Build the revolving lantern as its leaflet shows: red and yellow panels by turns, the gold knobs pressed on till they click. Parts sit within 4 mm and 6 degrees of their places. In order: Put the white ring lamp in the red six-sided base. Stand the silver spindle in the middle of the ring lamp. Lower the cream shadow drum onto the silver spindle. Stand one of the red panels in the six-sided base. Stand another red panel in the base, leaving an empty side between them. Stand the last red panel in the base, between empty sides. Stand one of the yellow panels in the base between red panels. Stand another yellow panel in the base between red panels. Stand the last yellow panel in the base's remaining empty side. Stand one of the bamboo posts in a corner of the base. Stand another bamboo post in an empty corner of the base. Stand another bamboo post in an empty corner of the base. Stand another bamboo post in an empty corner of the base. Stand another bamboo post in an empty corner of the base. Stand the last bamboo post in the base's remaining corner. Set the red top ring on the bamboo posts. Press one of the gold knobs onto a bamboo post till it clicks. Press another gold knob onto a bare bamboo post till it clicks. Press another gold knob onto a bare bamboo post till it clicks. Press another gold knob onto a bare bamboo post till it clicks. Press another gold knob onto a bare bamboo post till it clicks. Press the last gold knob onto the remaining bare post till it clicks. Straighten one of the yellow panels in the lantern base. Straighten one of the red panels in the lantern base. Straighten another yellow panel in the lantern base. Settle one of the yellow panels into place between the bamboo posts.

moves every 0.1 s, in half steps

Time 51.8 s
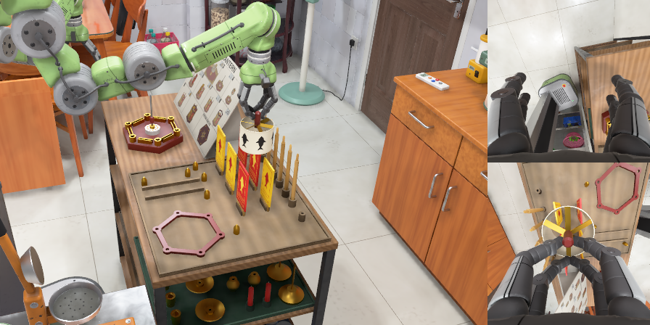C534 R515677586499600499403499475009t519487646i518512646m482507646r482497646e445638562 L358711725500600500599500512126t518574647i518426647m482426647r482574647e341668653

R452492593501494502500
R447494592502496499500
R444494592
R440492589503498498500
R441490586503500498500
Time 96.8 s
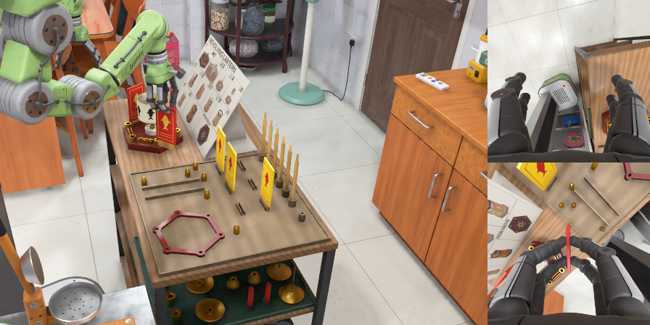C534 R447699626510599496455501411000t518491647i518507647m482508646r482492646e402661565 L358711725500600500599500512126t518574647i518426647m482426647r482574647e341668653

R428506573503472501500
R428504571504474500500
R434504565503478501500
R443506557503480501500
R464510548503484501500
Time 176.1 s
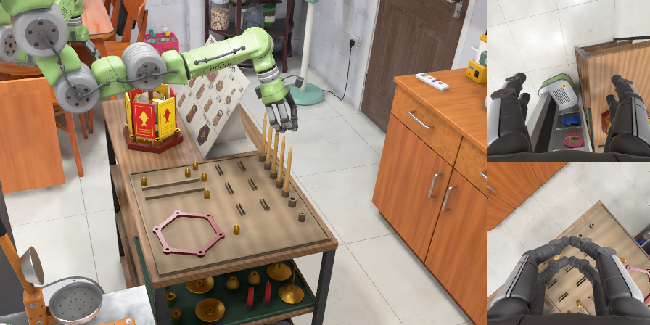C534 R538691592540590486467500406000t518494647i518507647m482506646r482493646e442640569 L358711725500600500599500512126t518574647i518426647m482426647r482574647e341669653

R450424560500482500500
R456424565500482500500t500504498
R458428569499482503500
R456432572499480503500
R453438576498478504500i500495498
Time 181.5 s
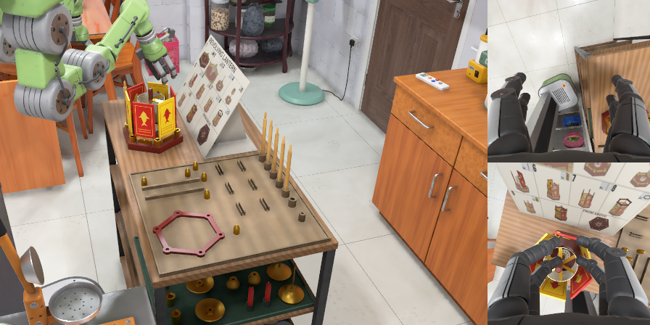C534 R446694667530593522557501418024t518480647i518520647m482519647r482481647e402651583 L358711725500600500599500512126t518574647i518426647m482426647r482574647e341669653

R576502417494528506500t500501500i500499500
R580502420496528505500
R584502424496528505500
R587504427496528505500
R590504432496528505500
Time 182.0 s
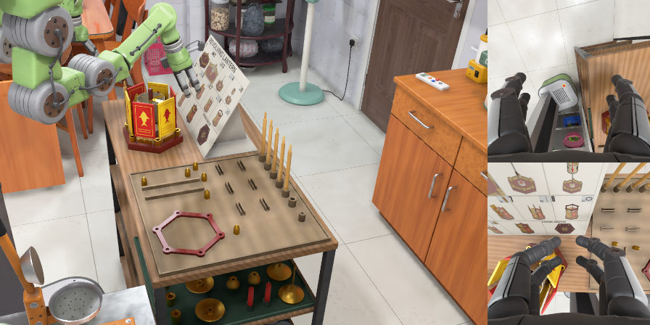C534 R466695649529595513537501407022t518481647i518519647m482519647r482480647e409652576 L358711725500600500599500512126t518574647i518426647m482426647r482574647e341670653

R593504437496528505500
R596504442498528504500
R598506446498528504500r500501500
R600506452498526504500
R602506455500526504500
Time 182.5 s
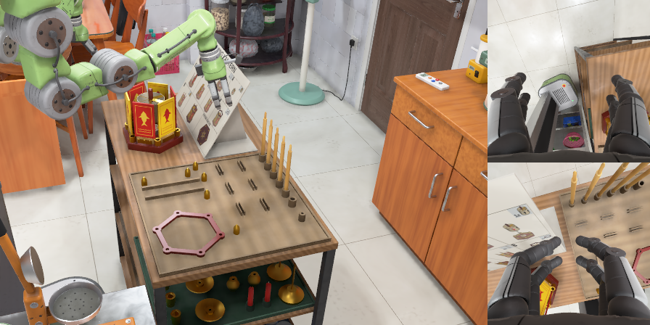C534 R495697634525597502509500400022t518481647i518519647m482519647r482481647e423649579 L358711725500600500599500512126t518574647i518426647m482426647r482574647e341670653

R604508459500526504500
R603508462499524503500
R595506467501522502500
R586506472501520502500
R566508478501516502500
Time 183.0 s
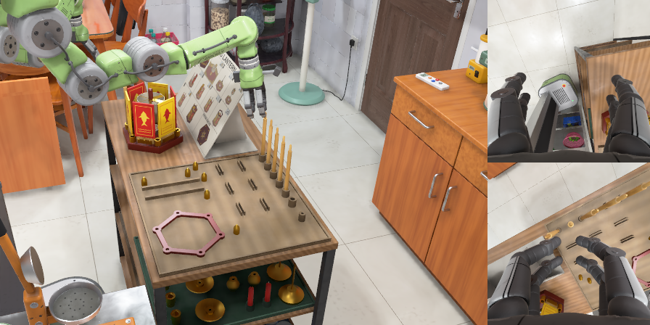C534 R519699626521598497489499401022t518481647i518519647m482519647r482481647e443642583 L358711725500600500599500512126t518574647i518426647m482426647r482574647e341670653

R544508484503512501500
R521508492502508499500
R505506497
R497506499
R497504499
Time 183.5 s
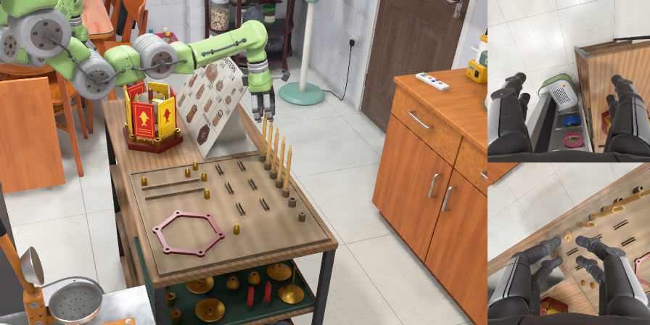C534 R526702624520598496483500401022t518481647i518519647m482519647r482481647e448640584 L358711725500600500599500512126t518574647i518426647m482426647r482574647e341670653

hold
hold
hold
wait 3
R496498498
hold
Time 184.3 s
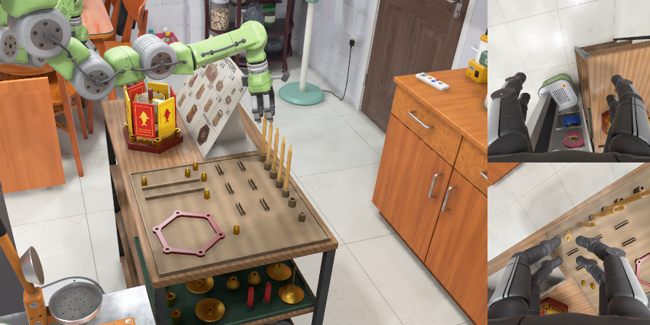C534 R525702624520598496483500401022t518481647i518519647m482519647r482481647e448641584 L358711725500600500599500512126t518574647i518426647m482426647r482574647e341670653

hold
hold
R498514497
R496528498
R496532498
R498526497
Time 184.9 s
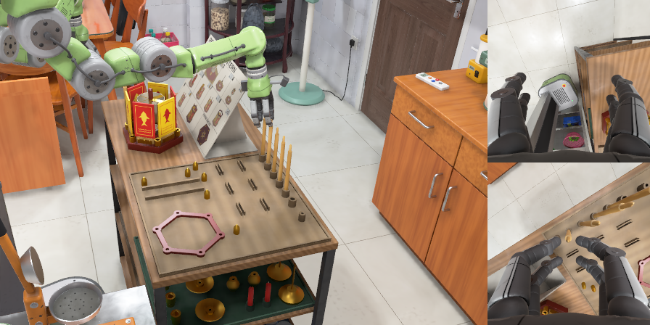C534 R525706624520598496483499401022t518481647i518519647m482519647r482481647e448643584 L358711725500600500599500512126t518574647i518426647m482426647r482574647e341670653

R498514497502500499500
hold
hold
hold
hold
Rt500505500i500494500m500495500r500505500
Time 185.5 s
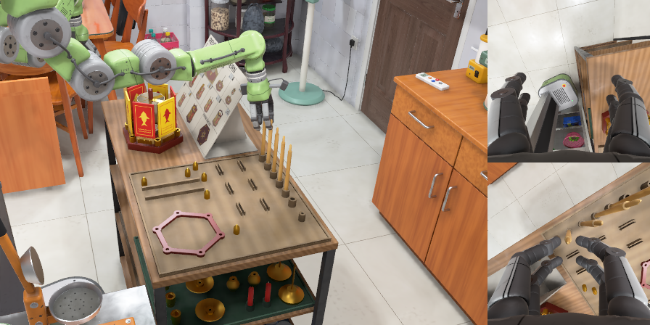C534 R525709624521598497483500401022t518481647i518519647m482519647r482481647e447644583 L358711725500600500599500512126t518574647i518426647m482426647r482574647e341670653

hold
Rt500505500i500494500m500495500r500505500
Rt500505500i500494500m500495500r500505500
Rt500505500i500494500m500495500r500505500
Rt500505500i500494500m500495500r500505500
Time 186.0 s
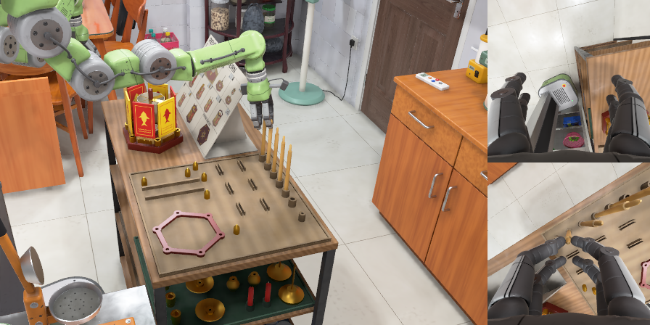C534 R525709624521598497483500401006t518489647i518510647m482512647r482488647e447644583 L358711725500600500599500512126t518574647i518426647m482426647r482574647e341670653

Rm500495500r500505500
Rt500500499i500499499m500495500r500505500
Rm500495500r500505500
Rt500506498i500492497m500496498r500504498
Rt500511496i500485494m500490494r500510494
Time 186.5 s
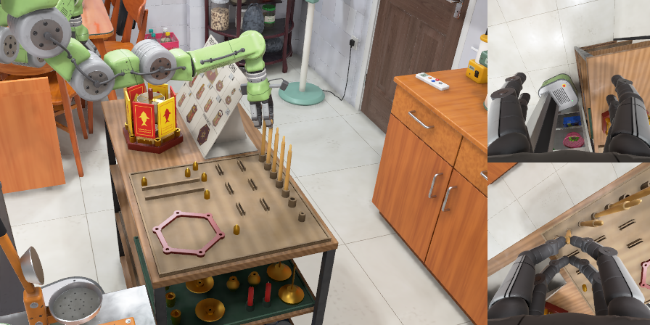C534 R525709624521598497483500401003t518490647i518509647m482507647r482494647e447644583 L358711725500600500599500512126t518574647i518426647m482426647r482574647e341670653

Rt500515494i500479491m500484491r500516491
R498490497i500479490m500484491r500516491
R498472497
R493458500
R485450502
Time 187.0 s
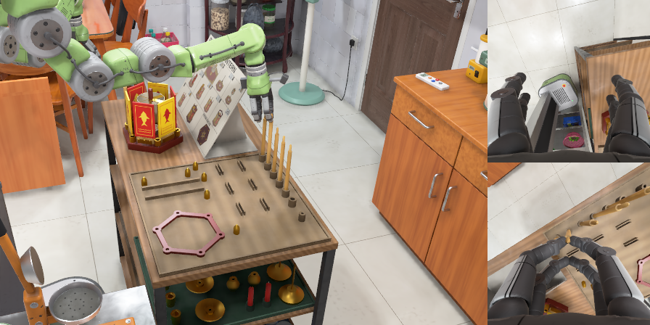C534 R524703624521598497483500401001t518491647i518508647m482506645r482495645e447643583 L358711725500600500599500512126t518574647i518426647m482426647r482574647e341670653

R469444510
R451432519500502500500
R436424526498502501500
R432420531498502504500
R431422533498502504500
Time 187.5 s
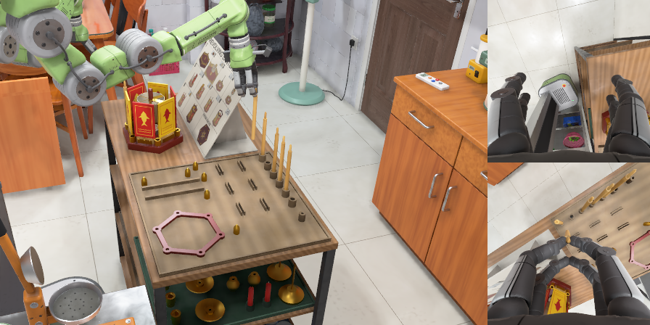C534 R512686630521598497482500402001t518491647i518508647m482506645r482495645e439638584 L358711725500600500599500512126t518574647i518426647m482426647r482574647e341670653

R432424538498502504500e476470522
R430428543498504504500e477468528
R429432552498508504500e479462534
R427440557497508502500e479466539
R427450564498508501500e479472546
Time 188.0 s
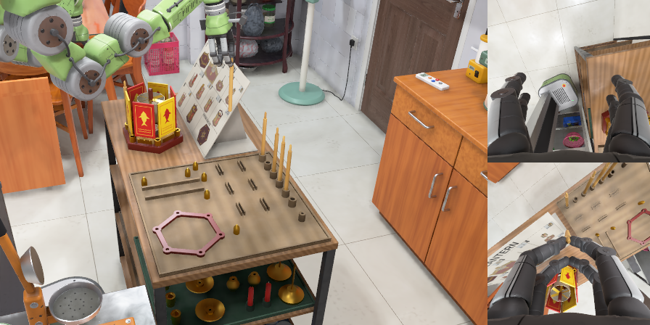C534 R493667642519598494477498403001t518491647i518508647m482506645r482495645e431630591 L358711725500600499599500512126t518574647i518426647m482426647r482574647e341669653

R427458572500508500500
R426470574502506499500
R427484576503506498500
R427498576506506499500
R427506576508504497500
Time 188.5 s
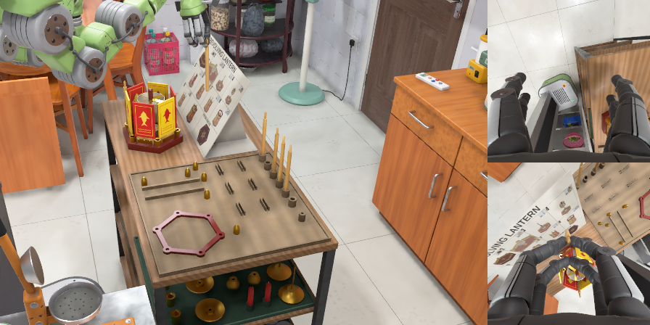C534 R471661665521598495471501404001t518491647i518508647m482506645r482495645e424625603 L358711726500600500599500512126t518574647i518426647m482426647r482574647e341669653

R427514576
R427522576503502501500
R431530574501504502500
R430538569500504500500
R425544561500504500500
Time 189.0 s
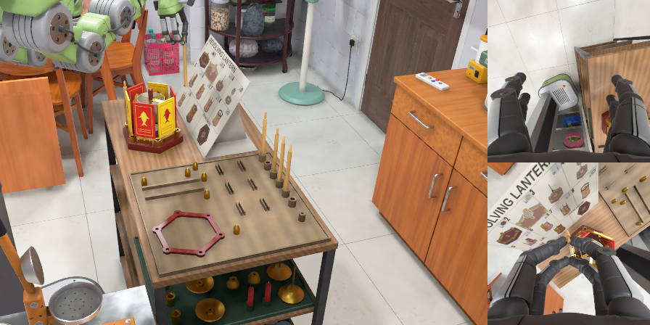C534 R452670686521598494468501405001t518491647i518508647m482506645r482495645e416626616 L358711726500600500599500512126t518574647i518426647m482426647r482574647e341669653

R421550551
R418554542503502501500
R416556531506504501500
R415560522506504501500
R419564510504506500500
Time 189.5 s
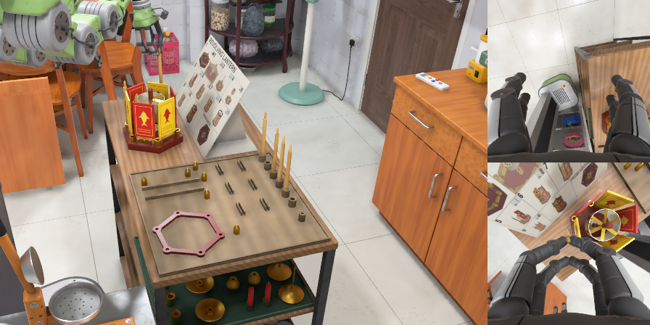C534 R429685696520598494464502407001t518491647i518508647m482506645r482495645e405632623 L358711725500600500599500512126t518574647i518426647m482426647r482574647e341669653

R429562500503510501500
R444552490501510502500
R464538484497506502500
R482526486
R494516490498502501500
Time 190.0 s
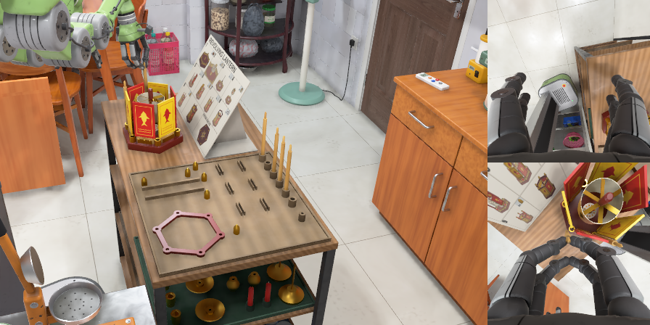C534 R418697694519598492459500409001t518491647i518508647m482506645r482495645e399640622 L358711725500600500599500512126t518574647i518426647m482426647r482574647e341669653

R499508494
R498502497
hold
R500500496
hold
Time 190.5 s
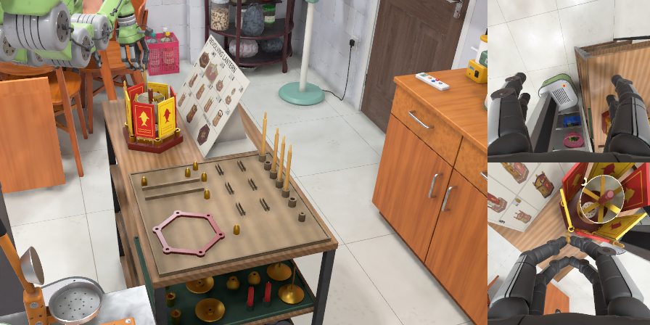C534 R418698694519598492458500409001t518491647i518508647m482506645r482495645e398641622 L358711725500600500599500512126t518574647i518426647m482426647r482574647e341669653

hold
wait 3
R501498494
hold
hold
hold
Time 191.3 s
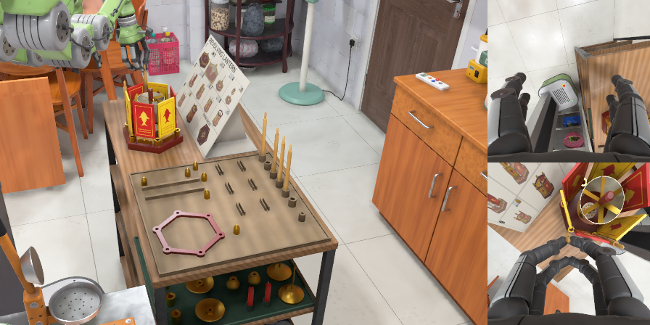C534 R419698694519598492458500409001t518491647i518508647m482506645r482495645e399641622 L358711725500600500599500512126t518574647i518426647m482426647r482574647e341669653

R500496486496500500500
R502494477492500503500
R503498482
hold
R501502494498500501500
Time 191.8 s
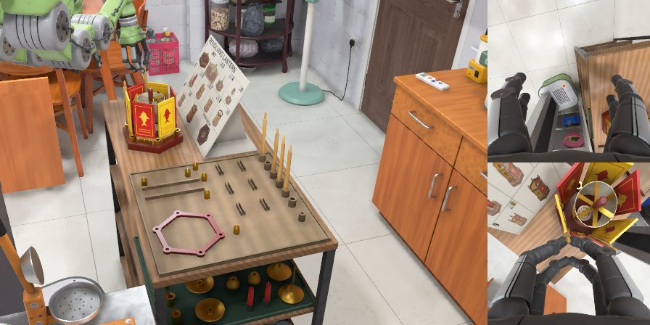C534 R419698691518598488458496409001t518491647i518508647m482506645r482495645e399641621 L358711725500600500599500512126t518574647i518426647m482426647r482574647e341669653

hold
hold
hold
R497500495
R496502493
R497508495
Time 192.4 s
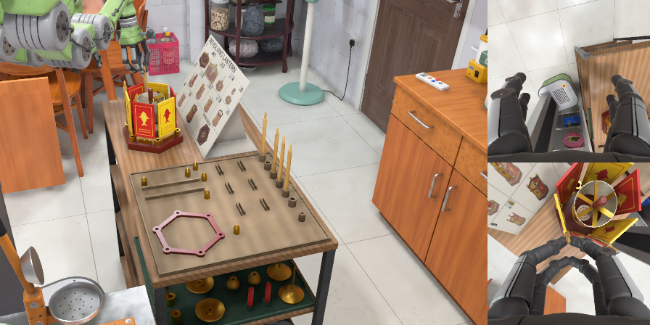C534 R419699691517598487458496409001t518491647i518508647m482506645r482495645e399641621 L358711725500600500599500512126t518574647i518426647m482426647r482574647e341669653

R500514496
R500518496
R500516496
R500518496
R498516497
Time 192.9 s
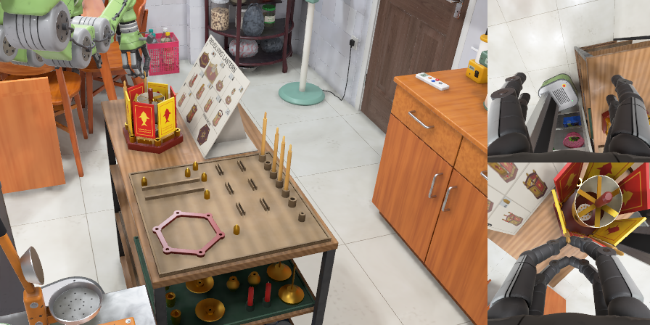C534 R419704691517598487458496409001t518491647i518508647m482506645r482495645e399643621 L358711726500600500599500512126t518574647i518426647m482426647r482574647e341669653

R498508497
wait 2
Rt500511495i500485493m500488494r500512494
R500500496t500504498i500495498m500496498r500504498
Rt500499500i500501500m500501500r500499500
Rt500498500i500501500m500501500r500499500
Rt500498500i500501500m500502500r500498500
Rt500498500i500502500m500502500r500498500
Rt500495500i500507499m500505500r500494500
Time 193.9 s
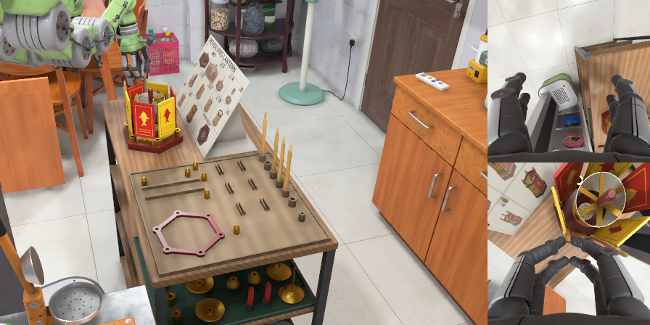C534 R419705691517598487458496409006t518488647i518510648m482509646r482492646e399643622 L358711725500600500599500512126t518574647i518426647m482426647r482574647e341669653

Rt500491499i500510499m500509500r500490500
Rt500494500i500508500m500509501r500491501
Ri500504500r500493501
R500494496
R500480496
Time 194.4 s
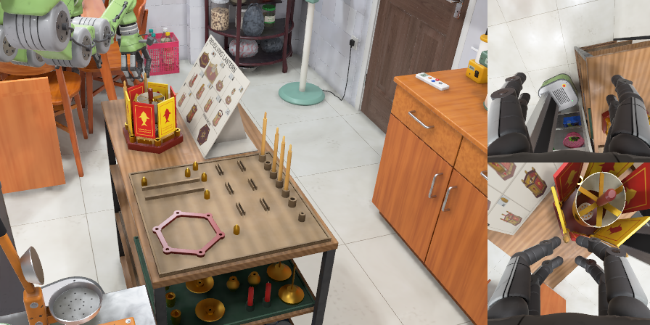C534 R419705691517598487458496409022t518481647i518519647m482518646r482482647e399643621 L358711725500600500599500512126t518574647i518426647m482426647r482574647e341669653

R500462493m500501500
R508452486499498498500
R519450474497496499500
R540452454492494503500
R561456439490492504500
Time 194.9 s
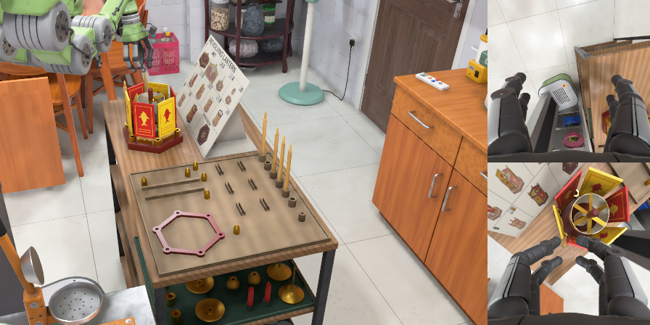C534 R423693686518597486461494408022t518481647i518519647m482519647r482481647e401641618 L358711726500600499599500512126t518574647i518426647m482426647r482574647e341669653

R578468432493492504500
R587480432497492502500
R590492432503494498500e534510446 Le501502502
R590498432510496496500
R591500431508500495500
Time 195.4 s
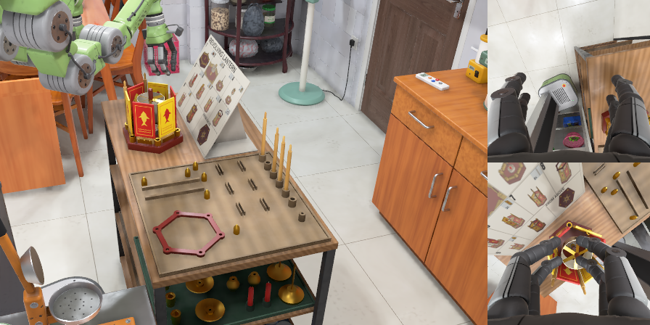C534 R447689669518598489467496406022t518481647i518519647m482519647r482481647e411644604 L358711726500600500599500512126t518574647i518426647m482426647r482574647e341669653

R590498432507502496500
R590492432
R588490429497500499500
R583488425494494501500
R579490422495492503500
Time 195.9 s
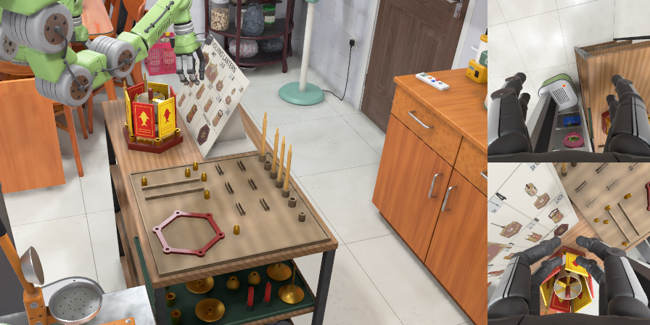C534 R471687651519598491468497405022t518481647i518519647m482519647r482481647e420646593 L358711725500600499599500512126t518574647i518426647m482426647r482574647e341669653

R578496421500494500500
R578502421502496496500
R579508422502498496500
R581512426
R585514428502498499500
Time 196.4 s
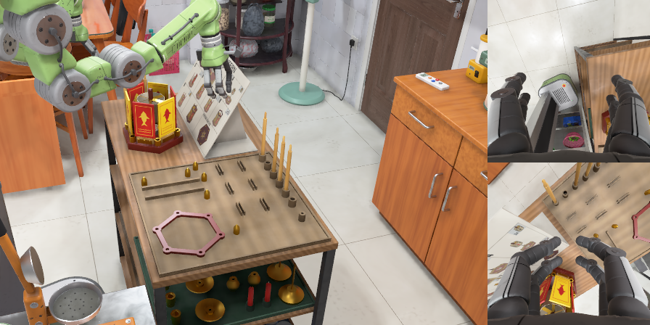C534 R493688631519598493471499404022t518481647i518519647m482519647r482481647e428648583 L358711725500600500599500512126t518574647i518426647m482426647r482574647e341669653

R586512430502494496500
R586514430501490494500
R584514431503486493500
R583518429502486496500
R580524429501488497500
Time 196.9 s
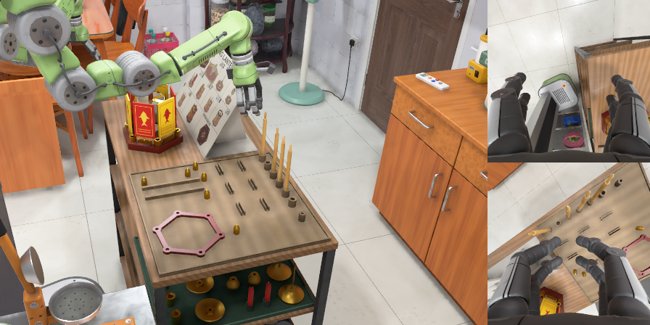C534 R517693613522598496480501402022t518481647i518519647m482519647r482481647e439649576 L358711725500600500599500512126t518574647i518426647m482426647r482574647e341669653

R576528436500490500500
R566530447499494503500
R551524461
R534518474500502500500
R515512486
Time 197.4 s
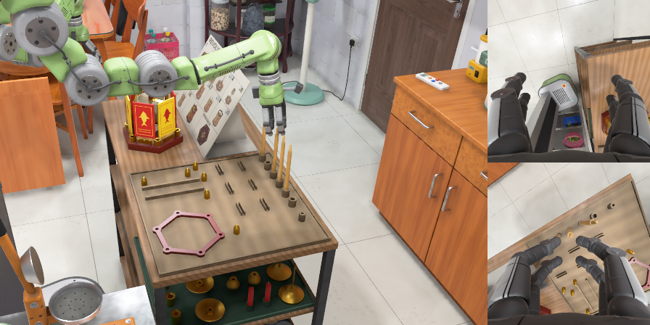C534 R534700601520598497484500401022t518481647i518519647m482519647r482481647e450647572 L358711725500600500599500512126t518574647i518426647m482426647r482574647e341669653

R501508494501502497500
R496506500
R496504500
hold
R499500498
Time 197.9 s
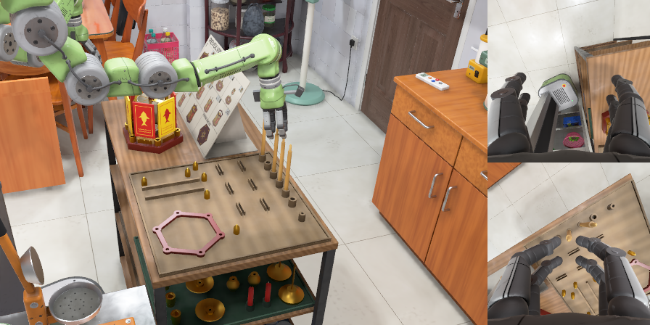C534 R534702600521598497484500401022t518481647i518519647m482519647r482481647e450648572 L358711725500600500599500512126t518574647i518426647m482426647r482574647e341669653

hold
hold
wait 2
R497498499
R496498500
hold
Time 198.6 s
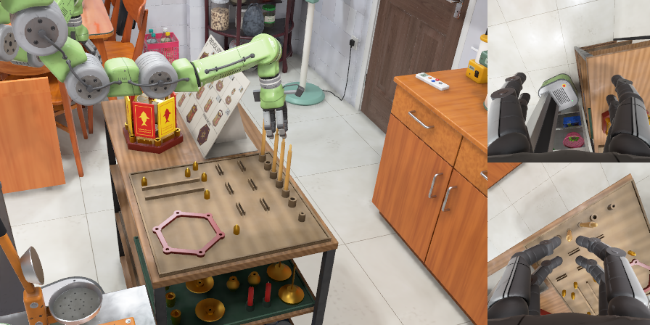C534 R534702601521598497484500401022t518481647i518519647m482519647r482481647e450648572 L358711725500600500599500512126t518574647i518426647m482426647r482574647e341669653

hold
hold
R496514498
R496528498
R496532498
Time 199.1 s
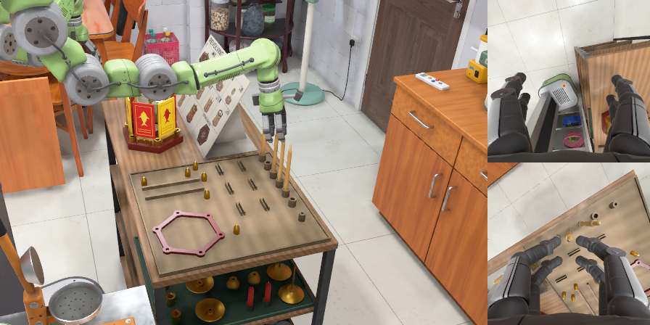C534 R533706601521598497484500401022t518481647i518519647m482519647r482481647e449649572 L358711725500600500599500512126t518574647i518426647m482426647r482574647e341669653

R498524497
R496516498
hold
hold
hold
R499498498t500506500i500495500m500495500r500505500
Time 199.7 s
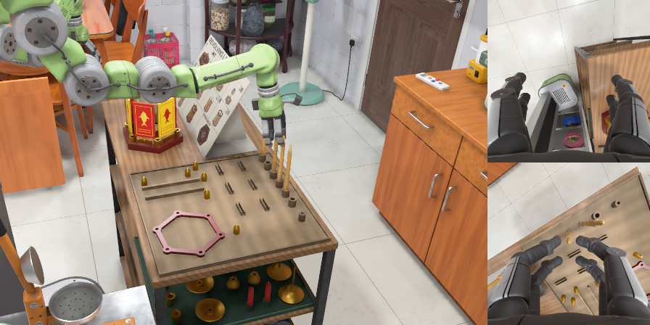C534 R533709601521598497484500401022t518481647i518519647m482519647r482481647e449651572 L358711725500600500599500512126t518574647i518426647m482426647r482574647e341669653

hold
Rt500506500i500495500m500495500r500505500
Rt500506500i500494500m500495500r500505500
Rt500506500i500495500m500495500r500505500
Rt500506500i500494500m500495500r500505500
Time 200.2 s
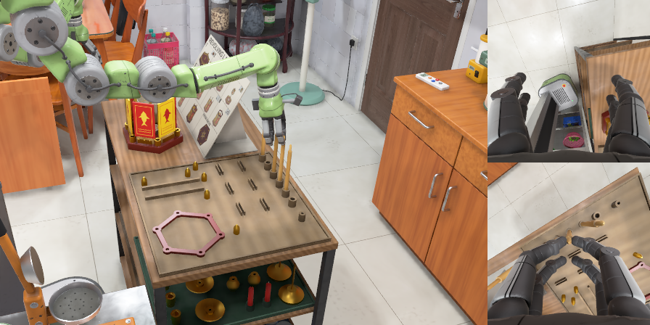C534 R533709601521598497484500401005t518491647i518512647m482511647r482489647e449651572 L358711725500600500599500512126t518574647i518426647m482426647r482574647e341669653

Rt500501500i500499500m500495500r500506500
Ri500499499m500495500r500506500
Rt500503499i500497499m500497500r500503500
Rt500508497i500490497m500494497r500506497
Rt500512495i500483493m500487493r500512493
Rt500514493i500479490m500483491r500517490
